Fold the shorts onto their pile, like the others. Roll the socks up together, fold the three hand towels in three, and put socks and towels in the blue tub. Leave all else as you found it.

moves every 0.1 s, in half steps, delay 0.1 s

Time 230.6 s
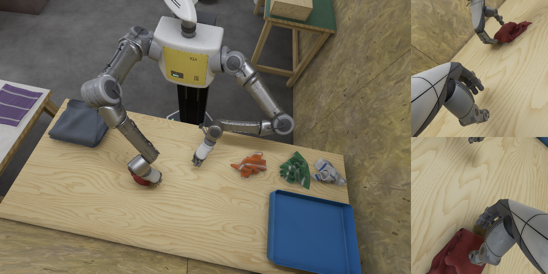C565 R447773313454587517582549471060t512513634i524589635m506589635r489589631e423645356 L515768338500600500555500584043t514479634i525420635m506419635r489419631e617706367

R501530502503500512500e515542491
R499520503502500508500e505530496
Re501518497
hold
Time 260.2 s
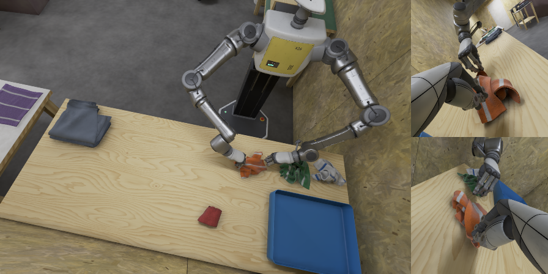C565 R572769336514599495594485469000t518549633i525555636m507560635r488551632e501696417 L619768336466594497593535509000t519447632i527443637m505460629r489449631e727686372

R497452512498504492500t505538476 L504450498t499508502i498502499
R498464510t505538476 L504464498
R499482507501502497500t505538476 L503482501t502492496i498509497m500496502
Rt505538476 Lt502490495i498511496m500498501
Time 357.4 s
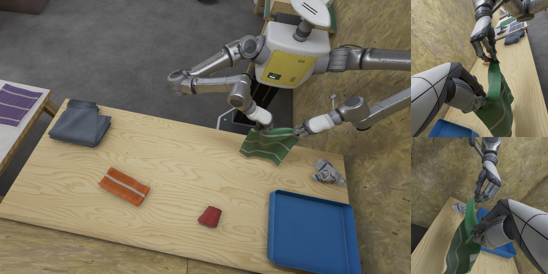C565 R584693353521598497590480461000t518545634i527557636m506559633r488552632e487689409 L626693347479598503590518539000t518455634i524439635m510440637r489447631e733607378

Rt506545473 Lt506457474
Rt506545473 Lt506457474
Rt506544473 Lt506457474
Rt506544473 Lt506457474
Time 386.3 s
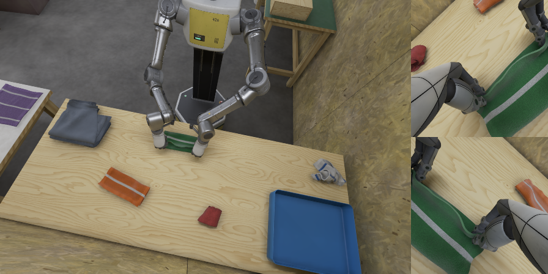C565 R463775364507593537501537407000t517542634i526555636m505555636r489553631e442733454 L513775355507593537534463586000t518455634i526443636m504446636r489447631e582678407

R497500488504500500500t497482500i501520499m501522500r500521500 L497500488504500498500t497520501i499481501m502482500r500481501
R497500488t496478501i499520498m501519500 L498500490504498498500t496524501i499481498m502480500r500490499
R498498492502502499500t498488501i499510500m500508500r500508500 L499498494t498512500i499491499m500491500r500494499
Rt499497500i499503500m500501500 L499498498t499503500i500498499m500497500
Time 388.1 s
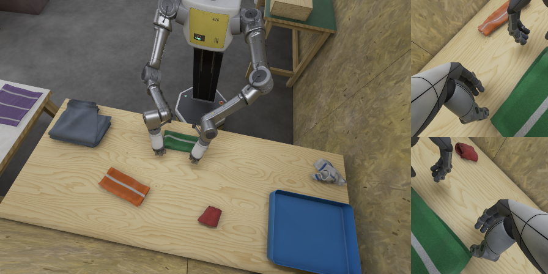C565 R461766354502599516514516402035t514525634i525576635m507577635r489576631e438731454 L511766344504599517550484585035t514475634i525424635m506424635r489423631e587674407

R493444550489478501500 L525444544489520505500
R493444556491482500500 L527444549491518504500
R494444558493484499500 L529444553493516503500
R491446557493484499500 L529444553495516503500
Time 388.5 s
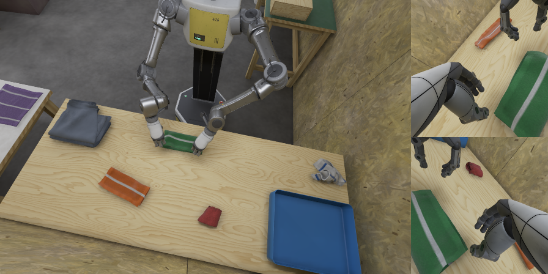C565 R460753364500600505531505405035t514525634i525576635m507577635r489576631e428736463 L516753353502600505564495576035t514475634i525424635m506424635r489423631e606665410

R492448554493486499500 L527448549495514503500
R493458545496490500500 L523458540496512502500
R495470536498492501500 L519470531498508501500
R498484519 L510484517
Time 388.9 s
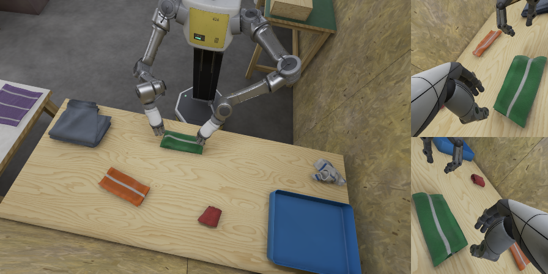C565 R459744373499600500539500408035t514525634i525576635m507577635r489576631e423737467 L521744361501600501571499571035t514475634i525424635m506424635r489423631e615661414

R499494507502498499500
L498500501500500500500
hold
hold
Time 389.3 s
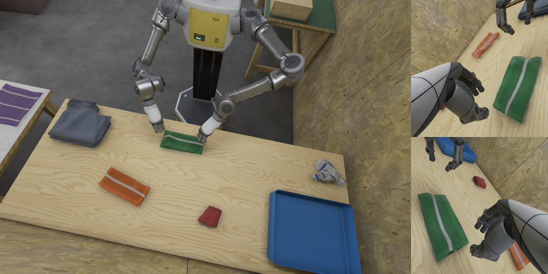C565 R458742375500600500541500409035t514525634i525576635m507577635r489576631e422737468 L522742363500600500572500569035t514475634i525424635m506424635r489423631e617660414

R511494506500496500500t500498500i500503500m500502500r500503500 L512496516500504500500e506490504
R524494509500490500500t499495500i500505500m500505500r500506500 L526494532500508500500
R541492512500484500500 L543492548500512500500
R551490514500480500500i500503500 L552492559501516502500
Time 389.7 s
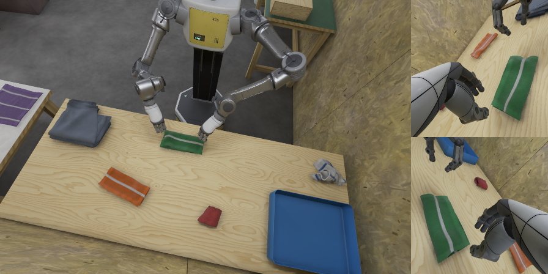C565 R460742376500600500544500410039t514523634i525579635m507579635r489579632e422736468 L524742366501600500574500567035t514475634i525424635m506424635r489423631e620658416

R554488517499478498500 L557490564501516502500
R554490517499478498500 L557492566502516499500
R552492516500478500500 L556492567502518499500
R552490516500480500500 L556492567502518499500e548470541
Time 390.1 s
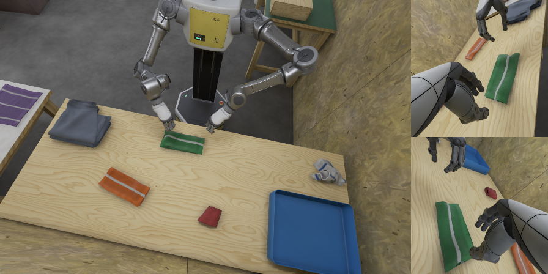C565 R471740379500600500557500418045t514520634i525582635m507582635r489582632e425736465 L536740378500600500581500559035t514475634i525424635m506424635r489423631e633656424

R552490517500478500500 L556492567502518499500e547468544
R552490517500478500500 L556492567502518499500e545470545
R552490516501478497500 L556492567502516499500e544472548
R549490515501480497500 L554492563502516499500
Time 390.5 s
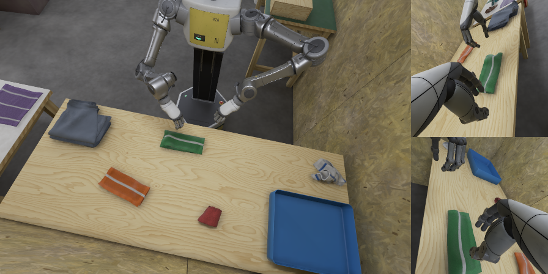C565 R484738382499600500571500430045t514520634i525582635m507582635r489582632e429734461 L549738394500600499589500546035t514475634i525424635m506424635r489423631e647649437

R542492514500482500500 L543494553502514499500
R529494511500488500500 L529494539502510499500
R513496505499494498500 L515498522502506499500
R501498502
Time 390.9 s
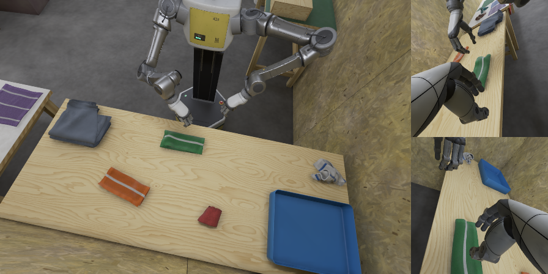C565 R492737384500600500578500438045t514520634i525582635m507582635r489582632e431734459 L557737403500600500592500539035t514475634i525424635m506424635r489423631e652646444

hold
L499498503
R500498504500500500500
R500498504
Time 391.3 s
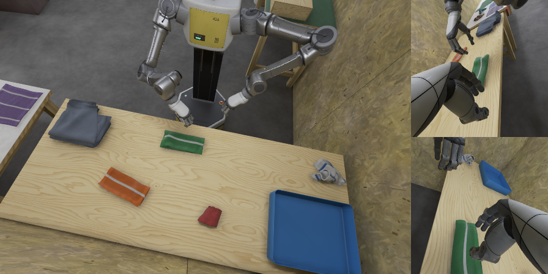C565 R492737384500600500579500438045t514520634i525582635m507582635r489582632e431734459 L558737403500600500593500537035t514475634i525424635m506424635r489423631e652645444

hold
R497498504
hold
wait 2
B502501502
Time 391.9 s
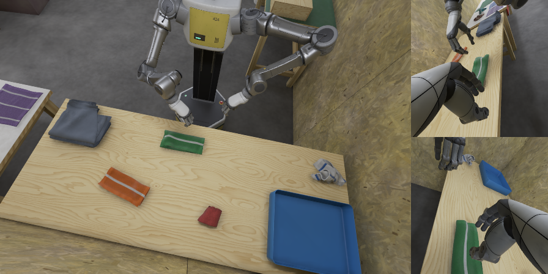C565 R492737385500600500579500438045t514520634i525582635m507582635r489582632e431734459 L558737403500600500593500538035t514475634i525424635m506424635r489423631e652645444

B507505508
R498498501 B514510516
B521516525
B528521533
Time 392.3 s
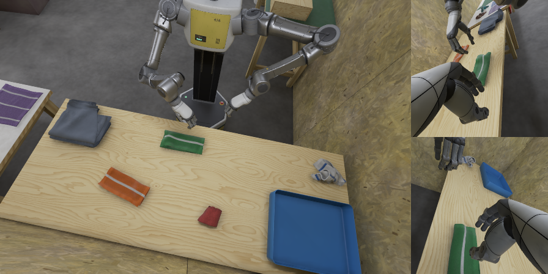C565 R501737378501600500581499442045t514520634i525582635m507582635r489582632e438734450 L566737400500600500591500542035t514475634i525424635m506424635r489423631e659645444

B534527541
B540531547
B544535553
B548538557
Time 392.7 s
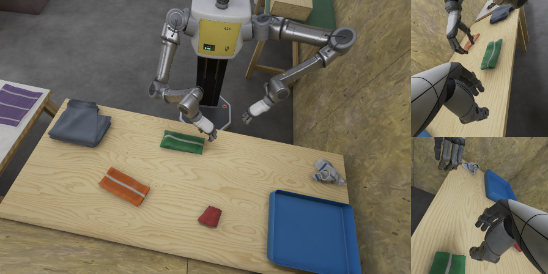C565 R528737360500600500588500452045t514520634i525582635m507582635r489582632e453734429 L590737389500600500586500552035t514475634i525424635m506424635r489423631e674645444

B550540561
B552542564
B553543565
B553543564
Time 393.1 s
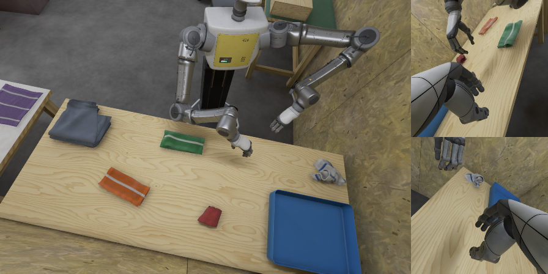C565 R581737337500600500596500471045t514520634i525582635m507582635r489582632e497734386 L635737379500600500573500568035t514475634i525424635m506424635r489423631e709645451

B551541562
B549539560
B546537556
B542533551
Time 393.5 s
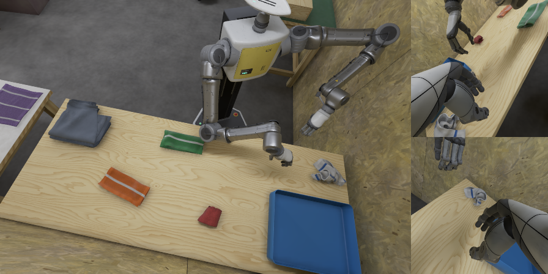C565 R624737328500600500599500486045t514520634i525582635m507582635r489582632e528734365 L671737377500600500561500579035t514475634i525424635m506424635r489423631e729645459

B537529544
B532524538
B526519530
B518514522
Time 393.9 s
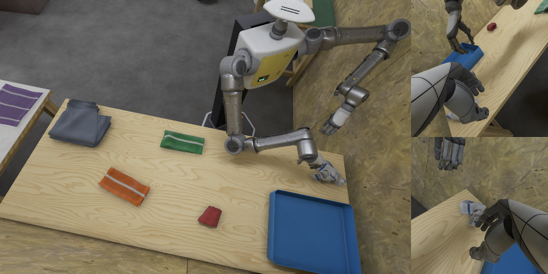C565 R659737325500600500600500499045t514520634i525582635m507582635r489582631e562734349 L700737380499600500551500586035t514475634i525424635m506424635r489423631e748645469

B511508513
hold
hold
hold
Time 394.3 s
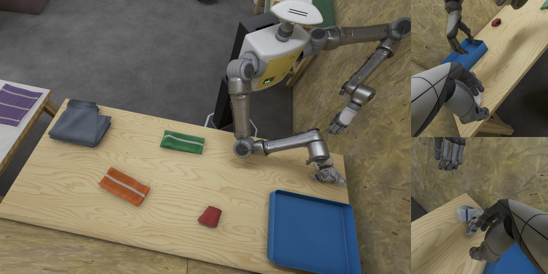C565 R667737325500600500600500502045t514520634i525582635m507582635r489582632e572734345 L706737382500600500548500588035t514475634i525424635m506424635r489423631e754645473

hold
hold
hold
hold
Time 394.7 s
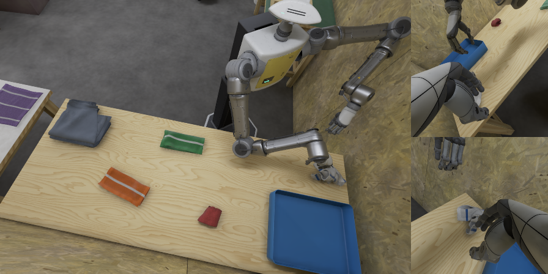C565 R667737325500600500600500502045t514520634i525582635m507582635r489582632e573734345 L706737381500600500548500588035t514475634i525424635m506424635r489423631e754645473

hold
hold
hold
R510506506
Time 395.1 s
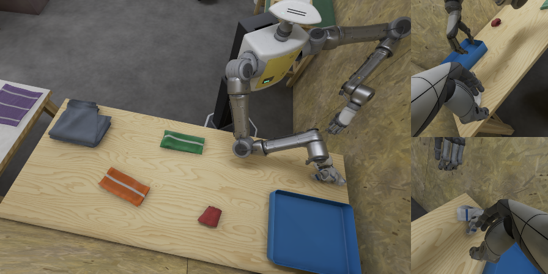C565 R667737325500600500600500502045t514520634i525582635m507582635r489582631e573734345 L706737381500600500548500588035t514475634i525424635m506424635r489423631e754645473

R525512510500498500500
R541520516500496500500
R550526523500494500500
R556530525500494500500
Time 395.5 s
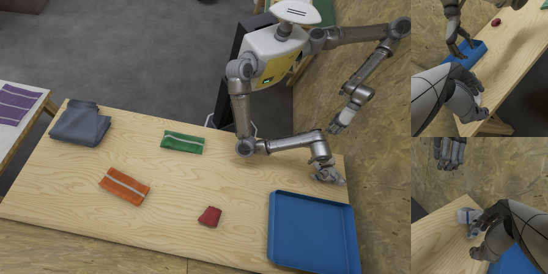C565 R674740328500600500600500504045t514520634i525582635m507582635r489582631e576734346 L706737381500600500548500588035t514475634i525424635m506424635r489423631e754645473

R558530524499494498500
R556530525499494498500
R554530525e536490505
R555528523499496498500e531482496
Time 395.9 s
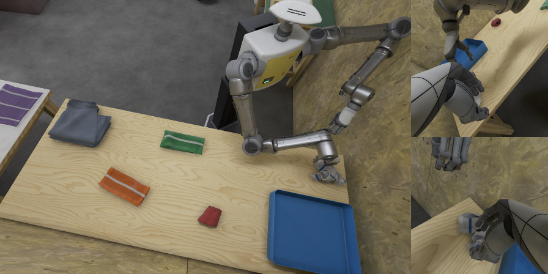C565 R686747333500600500600500509045t514520634i525582635m507582635r489582631e585734349 L706737381500600500548500588035t514475634i525424635m506424635r489423631e754645473

R557528522499494498500e528474489
R555530523499494498500e528466485
R555528523499496498500e529462482
R544522519499496498500e529472491
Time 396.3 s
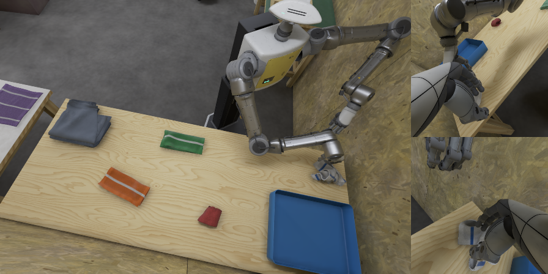C565 R699754337499600500599501512045t514520634i525582635m507582635r489582631e591729347 L706737381500600500548500588035t514475634i525424635m506424635r489423631e754645473

R531516514e522480496
R514506507e512486497
R501500502
hold
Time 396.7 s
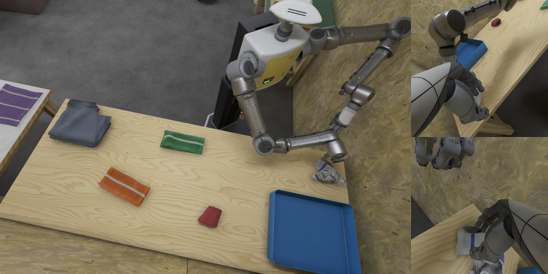C565 R705757340499600500599501514045t514520634i525582635m507582635r489582631e595724345 L706737381500600500548500588035t514475634i525424635m506424635r489423631e754645473

hold
hold
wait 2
R497498499
hold
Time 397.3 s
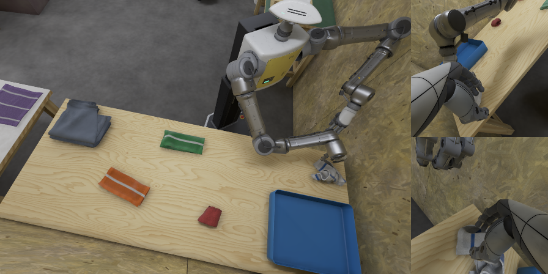C565 R705757340500600500599500514045t514520634i525582635m507582635r489582631e595724345 L706737381500600500548500588035t514475634i525424635m506424635r489423631e754645473

hold
hold
R499506503500496500500
R500518504500494500500
R502530504500492500500
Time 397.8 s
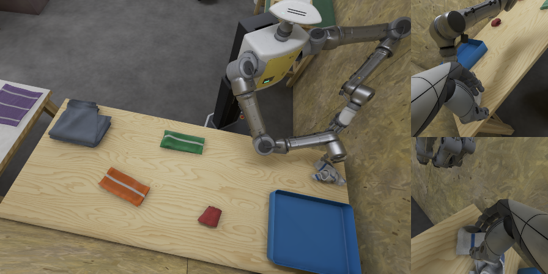C565 R705758340500600500599500516045t514520634i525582635m507582635r489582631e595724345 L706737381500600500548500588035t514475634i525424635m506424635r489423631e754645473

R504540503500490500500
R504544505502488499500
R505544506502486499500
R507542506499484498500
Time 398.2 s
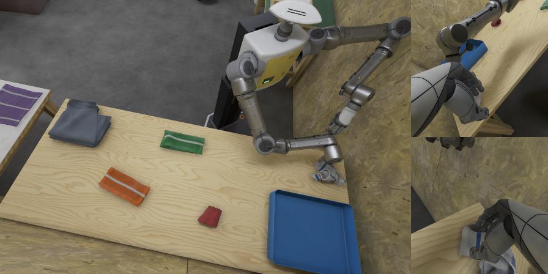C565 R707769341499600501597500525045t514520634i525582635m507582635r489582631e597725348 L706737381500600500548500588035t514475634i525424635m506424635r489423631e754645473

R508542503499484498500
R510542502500488500500
R512540503500492500500
R510532502499494498500
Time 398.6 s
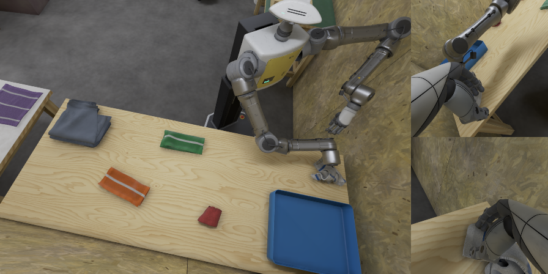C565 R709777341499600501594500533045t514520634i525582635m507582635r489582631e601725349 L706737381500600500548500588035t514475634i525424635m506424635r489423631e754645473

R507520501499494498500
R503508501
hold
R498498501
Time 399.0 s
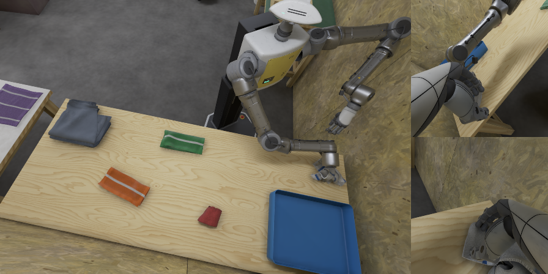C565 R711781341500600500593500536045t514520634i525582635m507581635r489582631e604725352 L706737381500600500548500588035t514475634i525424635m506424635r489423631e754645473

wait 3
R498500501
hold
R496500502
R496500502
R496502502
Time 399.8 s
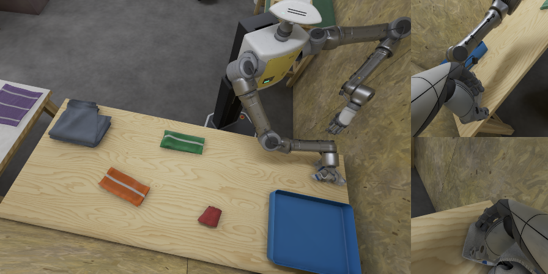C565 R711782341500600500593500536045t514520634i525582635m507581635r489582631e604725352 L706737381500600500548500588035t514475634i525424635m506424635r489423631e754645473

hold
hold
R496502502m500501500
hold
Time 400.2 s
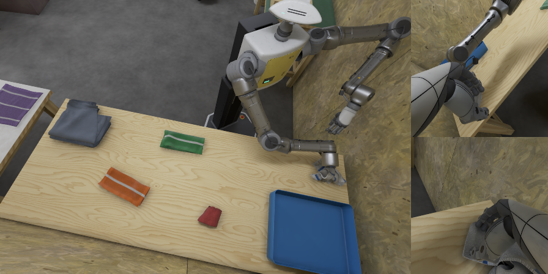C565 R711782341500600500593500536045t514520634i525582635m507581635r489582631e604725352 L706737381500600500548500588035t514475634i525424635m506424635r489423631e754645473

hold
R498502501m500501501
hold
R496502502
